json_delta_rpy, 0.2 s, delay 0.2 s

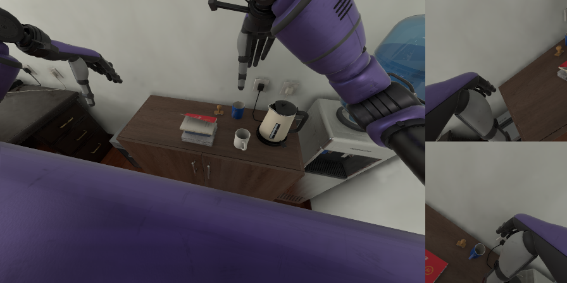R 764 18 362, 0 0 -100, 100 0 0, 168, tips 26 -19 216, 37 182 218, 7 183 219, -22 184 213, -49 181 180. L 619 677 277, 0 1 -100, -100 -1 0, 168, tips 26 19 216, 37 -182 218, 7 -183 219, -22 -184 213, -49 -181 180. Camera 120 16 681, 59 13 -80, 22 -98 0

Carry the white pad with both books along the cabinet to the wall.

{"left": {"grip": 0.67, "thumb": {"thumb_x": 63.8, "thumb_y": -106.1, "thumb_z": -49.8}, "index": {"index_x": 7.2, "index_y": -50.7, "index_z": -37.3}, "middle": {"middle_x": 0.0, "middle_y": -56.4, "middle_z": -24.0}, "ring": {"ring_x": -5.0, "ring_y": -42.5, "ring_z": -20.2}, "little": {"little_x": -9.0, "little_y": -14.0, "little_z": -9.0}}}
